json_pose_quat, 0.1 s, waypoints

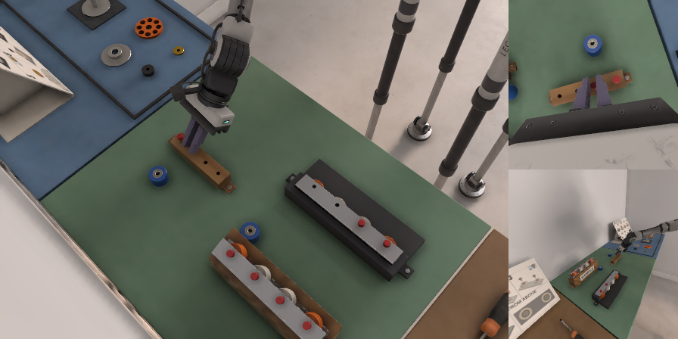R 829 -37 60, 57 8 -82, 17 -98 2, 12. Base. Camera 990 577 986, -23 -45 -86, -86 51 -4
{"arm": {"position": [0.829, -0.037, 0.060], "rotation": [0.018, -0.950, -0.086, -0.299], "gripper": 0.012}, "base": [0.000, 0.000, 0.000]}

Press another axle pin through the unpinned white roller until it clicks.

{"arm": {"position": [0.829, -0.037, 0.076], "rotation": [0.022, -0.951, -0.090, -0.294], "gripper": 0.000}}
